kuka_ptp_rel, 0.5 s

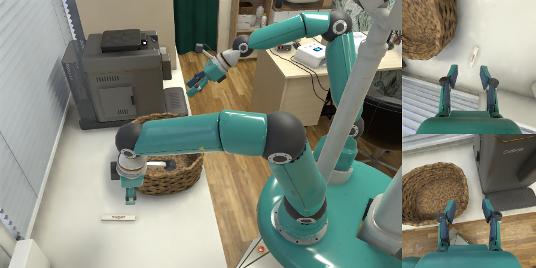R joints -26 21 100 -4 20 165, 566 30 200, 57 51 -65, 63 -78 -6, 57. L joints 28 6 92 -8 58 20, 448 452 141, 30 -5 -95, -70 67 -25, 48. Torso joints 530. Camera 7 751 767, 44 -62 -65, -81 -58 1

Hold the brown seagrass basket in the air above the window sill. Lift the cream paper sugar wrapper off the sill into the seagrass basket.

R: PTP_REL {A1 -1.33, A2 13.49, A3 -15.25, A4 2.52, A5 6.62, A6 -2.05}
L: PTP_REL {A1 -4.89, A2 5.10, A3 3.22, A4 -19.29, A5 -8.98, A6 5.59}
L: GRIP(45.2)
